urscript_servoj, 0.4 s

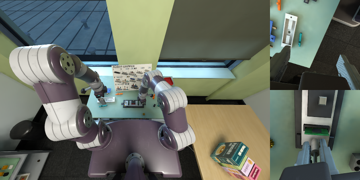R joints -19 50 45 74 1 12 -87, 406 -67 51, 0 0 -100, 97 26 0, 20. L joints 10 5 20 127 0 28 -90, 328 235 315, 0 0 -100, -99 -17 0, 94. Torso joints 833. Base. Head 0 58. Camera 11 2 915, 53 0 -85, 0 -100 0
servoj([-0.3355, 0.8667, 0.7771, 1.2924, 0.0238, 0.2057, -1.5196]) # right
rq_move(202) # right
servoj([0.1686, 0.0942, 0.3505, 2.2133, 0.0009, 0.4857, -1.5709]) # left
rq_move(1) # left
set_torso([0.833])
set_base([0.000, 0.000, 0.0000])
set_head([0.0013, 1.0068])

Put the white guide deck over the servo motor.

servoj([-0.3364, 0.8409, 0.7784, 1.3117, 0.0254, 0.2109, -1.5199]) # right
rq_move(178) # right
servoj([0.1795, 0.1166, 0.3628, 2.2008, 0.0058, 0.4562, -1.5862]) # left
rq_move(39) # left
set_base([0.000, 0.000, 0.0004])
